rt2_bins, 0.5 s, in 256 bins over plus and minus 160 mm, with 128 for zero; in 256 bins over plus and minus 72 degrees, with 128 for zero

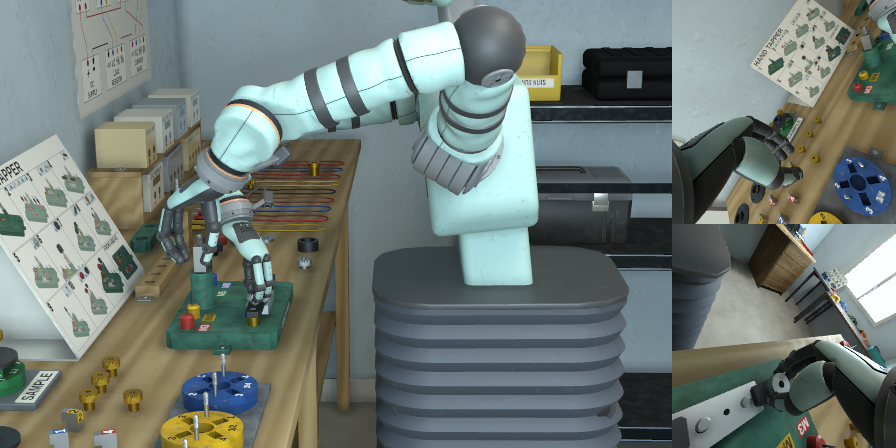R 362 147 64, 2 -2 -100, -49 87 -3, 20, tips 12 23 104, 20 55 105, 5 55 105. L 397 451 217, 0 0 -100, -94 34 0, 19, tips 13 -23 105, 20 -55 105, 5 -55 105. Base. Camera 134 1800 617, 6 -96 -26, -100 -6 -1

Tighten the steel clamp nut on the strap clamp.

0 127 128 127 129 128 37 241 128 128 128 128 128 128 128 128 128 128 129 128 128 128 128 194 128 128 128 128 128 128 128 128 128 128 128 128
